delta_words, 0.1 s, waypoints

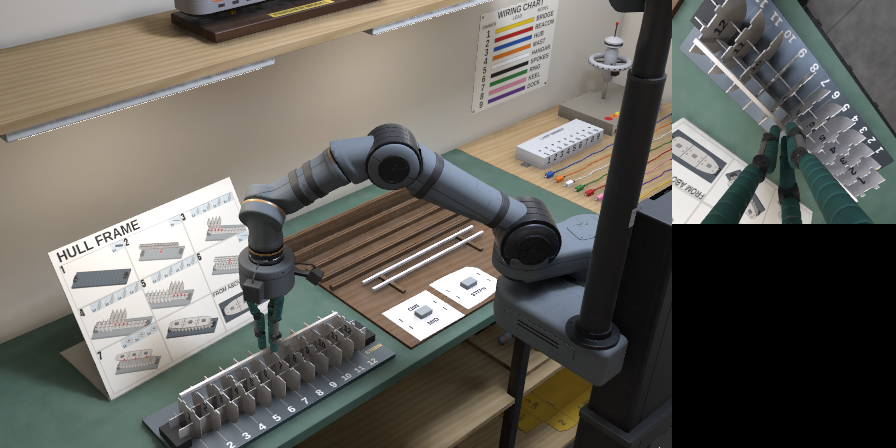R -120 1038 1249, -1 100 1, 65 1 -76, 12. Base. Camera 1125, 0 53 85, 100 -1 0

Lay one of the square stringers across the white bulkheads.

R down 5 tipaway 0 close 12 B500500500
